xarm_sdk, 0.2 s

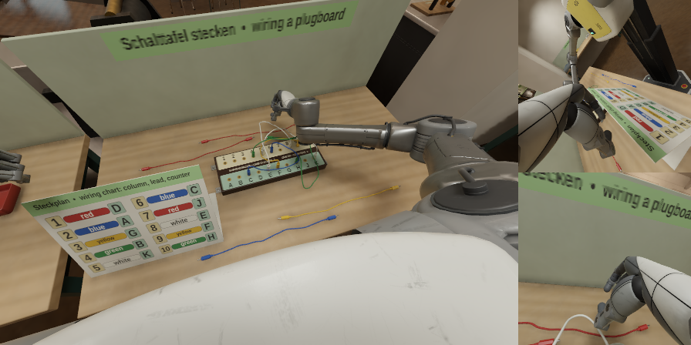R 707 -253 939, 38 33 -86, 90 -35 27, 12, tips 16 31 122, 18 71 124, 7 47 80, -11 44 72. L 444 400 1152, 19 -6 -98, 32 95 0, 12, tips 16 -30 122, 18 -71 123, 7 -47 80, -11 -44 71. Base. Head -17 59. Camera 120 -19 1499, 49 -15 -86, -29 -96 0
right.set_servo_cartesian([707.4, -253.4, 938.9, 162.8, -25.4, 76.5])
right.set_gripper_position(99)
right.move_thumb(16.4, 30.5, 121.9)
right.move_index(17.7, 71.0, 123.7)
right.move_middle(7.1, 46.7, 80.3)
right.move_ring(-10.7, 43.7, 71.5)
left.set_servo_cartesian([444.4, 400.5, 1152.2, 179.8, 11.5, 161.0])
left.set_gripper_position(102)
left.move_thumb(16.3, -30.1, 122.3)
left.move_index(17.8, -70.7, 123.3)
left.move_middle(7.1, -47.0, 79.6)
left.move_ring(-10.9, -43.5, 71.2)
base.move(0.0, 0.0, 0.0)
head.move(-16.9, 59.0)

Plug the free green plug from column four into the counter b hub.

right.set_servo_cartesian([690.3, -249.3, 895.5, 170.0, -24.9, 61.4])
right.set_gripper_position(100)
right.move_thumb(16.7, 30.5, 121.9)
right.move_index(17.3, 70.9, 123.1)
right.move_middle(7.1, 47.0, 79.6)
right.move_ring(-10.6, 43.7, 71.6)
left.set_servo_cartesian([444.5, 400.6, 1152.1, 179.8, 11.5, 161.0])
left.set_gripper_position(100)
left.move_thumb(16.5, -30.3, 122.3)
left.move_index(17.8, -70.4, 123.3)
left.move_middle(7.1, -47.0, 79.8)
left.move_ring(-10.8, -43.5, 71.3)
head.move(-16.8, 59.0)
